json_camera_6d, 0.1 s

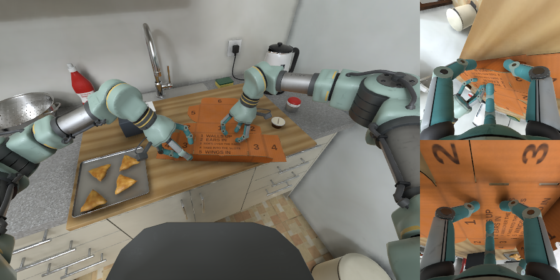R 94 -25 672, -22 66 72, -51 55 -66, 43, tips 0 -30 147, 25 14 147, -26 15 147. L -82 34 553, 55 56 62, -84 40 38, 56, tips 0 36 146, 31 -18 146, -31 -18 147. Base. Head 0 47. Camera 526, 0 -68 -73
{"right": {"position": [0.094, -0.025, 0.672], "rotation": [0.829, 0.515, -0.220, -0.515, 0.548, -0.659], "gripper": 0.043, "thumb": [0.000, -0.030, 0.147], "index": [0.025, 0.014, 0.147], "middle": [-0.026, 0.015, 0.147]}, "left": {"position": [-0.082, 0.034, 0.553], "rotation": [0.038, 0.727, -0.685, -0.836, 0.399, 0.377], "gripper": 0.056, "thumb": [0.000, 0.036, 0.146], "index": [0.031, -0.018, 0.146], "middle": [-0.031, -0.018, 0.147]}, "base": [0.000, 0.000, 0.000], "head": [-0.001, 0.819]}

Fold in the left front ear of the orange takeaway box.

{"right": {"position": [0.094, -0.017, 0.680], "rotation": [0.828, 0.517, -0.218, -0.514, 0.542, -0.664], "gripper": 0.049, "thumb": [0.000, -0.034, 0.147], "index": [0.028, 0.015, 0.149], "middle": [-0.026, 0.015, 0.147]}, "left": {"position": [-0.065, 0.014, 0.569], "rotation": [-0.054, 0.726, -0.686, -0.811, 0.369, 0.454], "gripper": 0.056, "thumb": [0.000, 0.036, 0.146], "index": [0.031, -0.018, 0.146], "middle": [-0.032, -0.018, 0.147]}, "base": [0.000, 0.000, 0.000], "head": [-0.003, 0.818]}
